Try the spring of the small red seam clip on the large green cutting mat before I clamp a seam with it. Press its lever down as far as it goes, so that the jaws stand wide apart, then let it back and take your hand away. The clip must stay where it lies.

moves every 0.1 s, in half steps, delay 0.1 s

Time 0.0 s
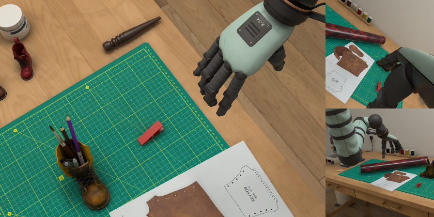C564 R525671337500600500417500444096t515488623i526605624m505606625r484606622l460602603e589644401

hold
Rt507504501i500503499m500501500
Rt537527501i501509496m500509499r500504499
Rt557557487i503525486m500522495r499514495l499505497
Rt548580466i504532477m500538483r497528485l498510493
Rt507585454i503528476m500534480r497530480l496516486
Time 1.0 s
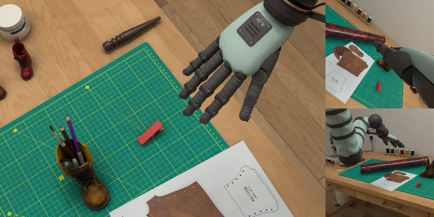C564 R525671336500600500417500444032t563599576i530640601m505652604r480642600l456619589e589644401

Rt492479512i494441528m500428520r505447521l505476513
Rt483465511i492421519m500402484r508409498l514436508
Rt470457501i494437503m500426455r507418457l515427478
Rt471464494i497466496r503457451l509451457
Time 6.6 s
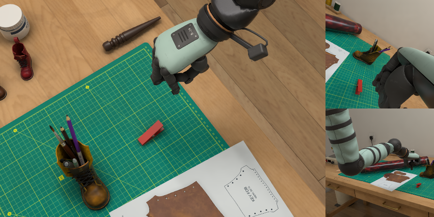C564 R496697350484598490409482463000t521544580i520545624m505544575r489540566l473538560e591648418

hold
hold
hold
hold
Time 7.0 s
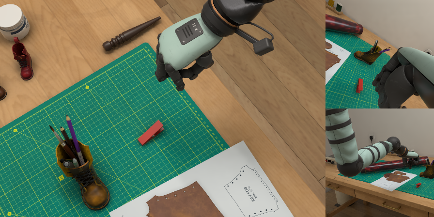C564 R498695350485598491409483462000t521544580i520545624m505544575r489540566l473538560e593648419

hold
hold
hold
hold
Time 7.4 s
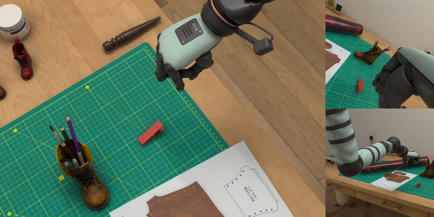C564 R498695350485598491409483462000t521544580i520545624m505544575r489540566l473538560e593648419

done
